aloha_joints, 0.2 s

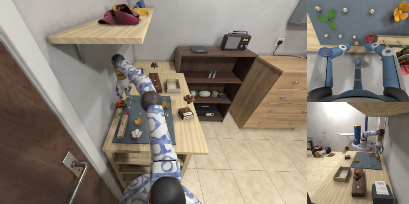R joints -144 -68 -99 39 -70 103 -109, 647 -174 982, -1 -2 -100, -37 93 -1, 43, tips 0 -30 147, 25 15 147, -25 15 146. Torso joints 470. Base. Camera 6 98 1504, 60 -48 -65, -62 -78 0
[-2.516, -1.181, -1.720, 0.675, -1.228, 1.798, -1.896, 0.30, 0.000, -0.030, 0.147, 0.025, 0.015, 0.147, -0.025, 0.015, 0.146, 0.470, 0.000, 0.000, 0.000]

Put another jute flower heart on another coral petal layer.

[-2.511, -1.210, -1.714, 0.693, -1.238, 1.773, -2.050, 0.30, 0.000, -0.029, 0.147, 0.025, 0.015, 0.147, -0.025, 0.014, 0.146, 0.470, 0.000, 0.000, 0.000]
